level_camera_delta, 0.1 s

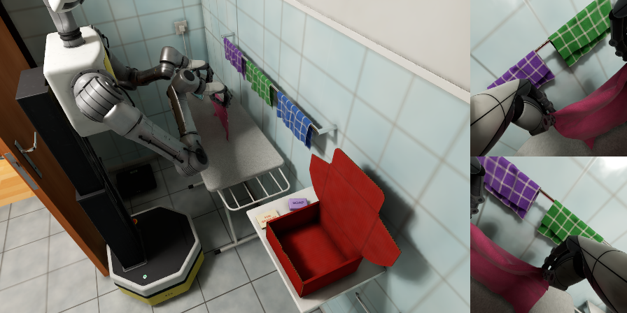R -100 780 1144, 23 97 10, 89 -25 37, 0, tips 19 51 131, 25 63 135, 6 63 134, -11 60 131. L -184 780 1342, 24 97 10, -89 26 -37, 0, tips 18 -47 132, 25 -62 135, 6 -60 134, -11 -56 131. Base. Camera 999, -4 70 71, 100 6 0

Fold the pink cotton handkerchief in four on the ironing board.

R488487495500500498500t500510496i498490496m500498499r500501500 L488488495500500498500t501485494i497512495m500502498r500500500 B500500500
